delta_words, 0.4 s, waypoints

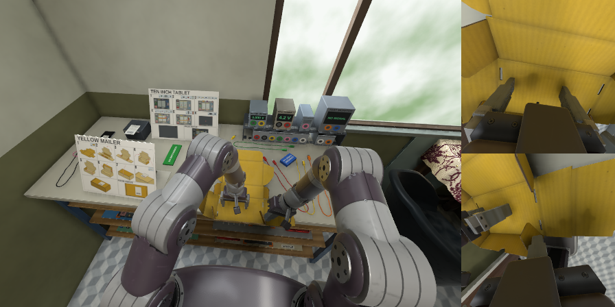R 153 737 347, -40 91 3, 91 40 -9, 0. L 19 775 426, 1 100 6, 99 0 -12, 93. Base. Camera 790, 0 72 69, 100 0 0

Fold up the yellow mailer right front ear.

R left 27 down 12 away 2 tipaway 1 cw 1 tipleft 1 open 1 L down 6 tipaway 0 open 1 B500500500
